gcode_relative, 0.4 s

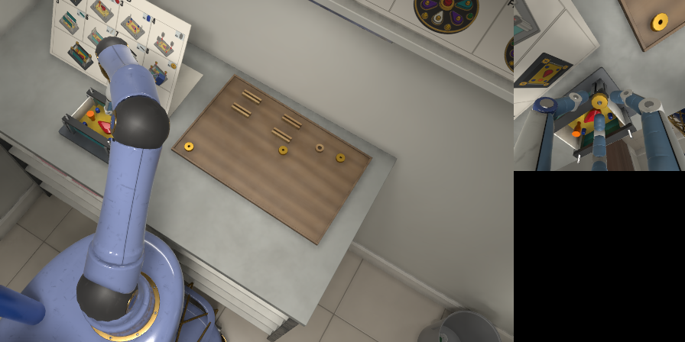R 463 293 944, 0 0 -100, -92 -39 0, 37, tips 0 -27 146, 23 14 147, -23 13 146. Base. Camera 39 -266 2079, 38 15 -91, 53 -85 7

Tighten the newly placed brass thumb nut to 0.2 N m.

G91 G1 X0.1 Y-0.7 Z-5.6 A0.0 B0.0 C-0.9 S28.1
M100 (thumb) 0.0 5.0 -0.4
M100 (index) -5.1 -2.6 0.0
M100 (middle) 3.1 -1.5 -0.1
